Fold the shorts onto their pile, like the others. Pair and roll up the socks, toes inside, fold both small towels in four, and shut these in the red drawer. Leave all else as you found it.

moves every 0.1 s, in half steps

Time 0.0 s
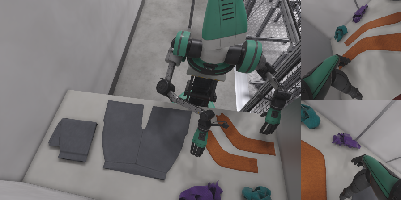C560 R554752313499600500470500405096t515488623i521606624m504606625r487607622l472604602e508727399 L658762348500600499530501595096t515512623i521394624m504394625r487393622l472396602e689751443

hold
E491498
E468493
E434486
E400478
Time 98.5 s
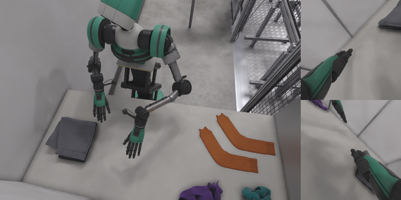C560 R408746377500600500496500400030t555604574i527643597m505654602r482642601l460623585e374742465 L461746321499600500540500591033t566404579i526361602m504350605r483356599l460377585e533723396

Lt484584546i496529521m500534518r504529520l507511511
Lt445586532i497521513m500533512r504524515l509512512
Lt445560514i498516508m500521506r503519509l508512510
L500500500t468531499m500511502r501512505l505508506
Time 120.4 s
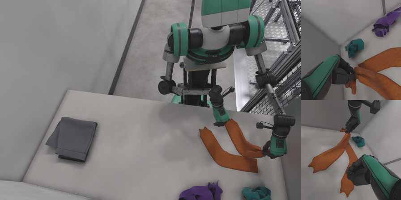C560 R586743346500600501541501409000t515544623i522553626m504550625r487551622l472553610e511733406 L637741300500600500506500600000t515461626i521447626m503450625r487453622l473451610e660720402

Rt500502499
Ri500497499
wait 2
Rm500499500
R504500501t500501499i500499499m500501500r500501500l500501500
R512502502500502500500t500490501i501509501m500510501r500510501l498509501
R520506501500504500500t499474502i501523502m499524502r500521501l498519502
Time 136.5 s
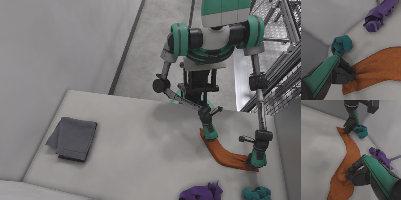C560 R575771331500600500540500408000t515541624i523551626m507552626r487547622l473549610e502733409 L624769290500600500509500600000t515461626i521447626m503450625r487453622l473451610e648719397

hold
hold
R499502504t505538479i496477488l499500500 L500502500t505457477i497524488m502509495l499499500
R497504506t503524489i497489495m497496497r499509501l498506501 Lt503471486i499513494m501500498r499492501l497492501
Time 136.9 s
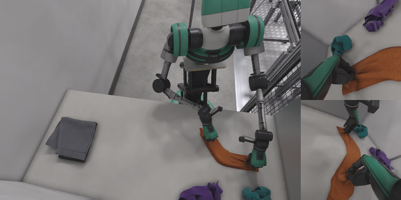C560 R575771331500600500540500408000t515541624i522551626m507552626r487547622l472549610e502733409 L624769290500600500509500600000t516461626i522447626m504450625r487452622l472451610e648719397

R497506506t501495499i499512501m497516500r498525502l497522502 L500504500t500501497i500491499m501488500r499480501l497478502
R497504506t500472501i500527500m498529501r498533501l499530500 L500504500t499522499i499479500m500477501r499473500l500472500
R497504506t501466501i499526500m499526500r501521499l501524499 L500504500t499528499i499475499m500480500r500481500
R497502506t500474500i499520498m500517499r503508498 L500502500t499526500i499480499m500484500r502490499
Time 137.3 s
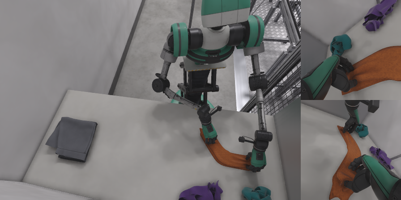C560 R575772333500600500540500408048t515515625i521577626m504579626r486578623l471579610e501733410 L624770290500600500509500600040t515481624i521425626m504428625r486426622l471423610e647719397

Rt500490499i499509499m500506499r502506498l502508499 Lt500510500i499492499m500490500r501493499l501494499
R499500504t500499499r501505499
R497500506t500501500l501503499 Lm500498500
R497500508 Lt500499500
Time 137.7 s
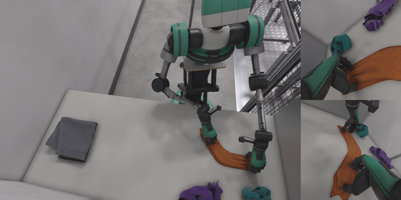C560 R574772333500600500540500408056t515511624i521582626m504583626r488583621l472584609e500733411 L624770290500600500509500600051t515486625i521420625m504421625r487421621l472419609e647719397

R497498506
R497500506m500499500
R497500506
R497500506
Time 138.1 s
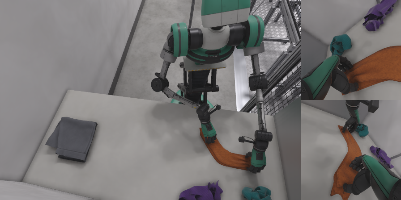C560 R574772335500600500540500408056t515512624i521583626m504582626r488583621l472584609e500733412 L624770290500600500509500600050t515486624i521421625m504421625r487421621l472419609e647719397

R497500506
R497500506
R499498506
R499498506
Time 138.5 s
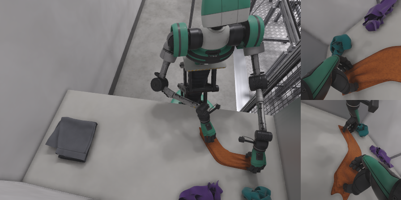C560 R573772336500600500540500408056t515512624i521583626m504582626r488583621l472584609e499734413 L624770290500600500509500600050t515486624i521421625m504421625r487421621l472419609e647719397

R497500506
R497498506
R499492504 L500492500
R500484502 L500482500
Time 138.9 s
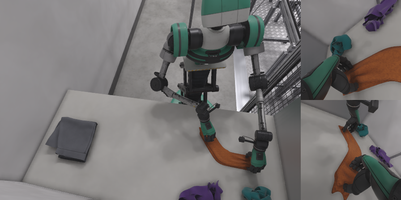C560 R573771337500600500540500408056t515512624i521583626m504582626r488583621l472584609e498734413 L624769290500600500509500600050t515486624i521421625m504421625r487421621l472419609e647719397

R500470500 L500470500
R500460500 L500462502
R500456500 L500456500
R500458500 L500458500
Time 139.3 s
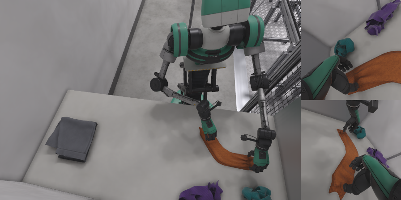C560 R573763337501600500540499408056t515512624i521583626m504582626r488583621l472584609e498732412 L624762290500600500509500600050t515486624i521421625m504421625r487421621l472419609e649718397

R500474500 L500474500
R500490500
L500500500
hold
Rt500502500i500498500m500498500r500498500l500498500 L500498502500502500500
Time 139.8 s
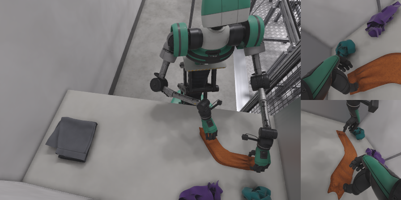C560 R573761337500600500540500408056t515512624i521583626m504582626r488583621l472584609e498732411 L624759290500600500509500600050t515486624i521421625m504421625r487421621l472419609e649718396

R501502504t500506500 L505494509500508500500
R501506506t500501500l500499500 L511488518500514500500
R502512510 L518482529500522500500
R502516512t500498500 L520478540500528500500
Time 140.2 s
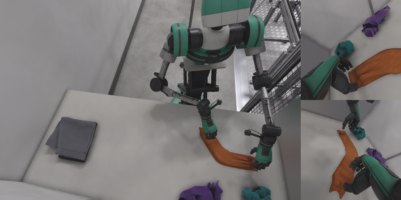C560 R573762338500600500540500408051t515514624i521581626m504580626r488581621l472583609e498732411 L626757294500600500518500598050t515486624i521421625m504421625r487421621l472419609e653719399

R502518512500498502500 L519476547500532500500
R502520510 L514476553502534500500e550508530
R501520508 L509480556502534500500
R501520506 L507482560502534502500
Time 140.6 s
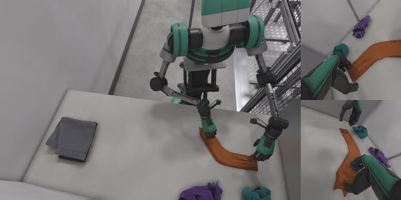C560 R574767340500600500541500409052t515513624i521581626m504580626r488581621l472583609e497733413 L630752306501600499543500590050t515486624i521421625m504421625r487421621l472419609e663722405

R499518504 L503484559502530502500
R499516504 L502486553502526500500
R500512502 L499490542502520500500
R500508502 L497494532502514500500
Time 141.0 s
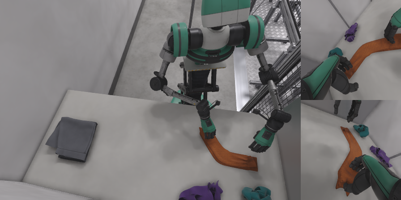C560 R574770341500600500541500409052t515513624i521581626m504580626r488581621l472583609e497734415 L630750316500600499558500582050t515486624i521421625m504421625r487421621l472419609e670724411

R500504500 L499496518
hold
hold
hold
R500500500 L500500500500502500500
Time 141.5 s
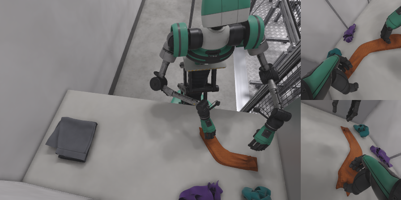C560 R573771341500600500541500409052t515513624i521581626m504580626r488581621l472583609e497734415 L630750317500600500559500581050t515486624i521421625m504421625r487421621l472419609e671724412

R500504502
R500506502
R500506500
R500506500
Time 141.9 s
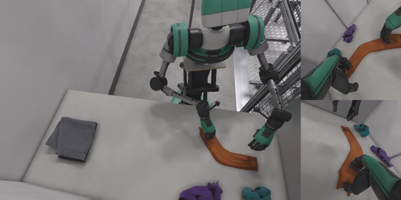C560 R573771341500600500541500409052t515513624i521581626m504580626r488581621l472583609e497734415 L630750317501600500560500580050t515486624i521421625m504421625r487421621l472419609e671724412

R500508500
R500508500
R500506500
R500506502
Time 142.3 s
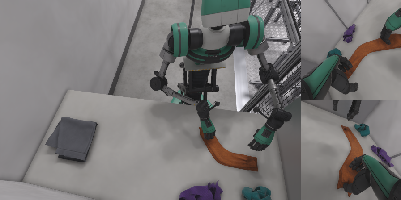C560 R574773340500600500541500409052t515513624i521580626m504580625r488581621l472583609e497734415 L630750317501600500560500580050t515486624i521421625m504421625r487421621l472419609e671724412

hold
Ri501500500
Rm500501500
hold
Rt500505500i500495500m500495500r500495500l500495500
hold
Rt500505500i500495500r500495500l500495500
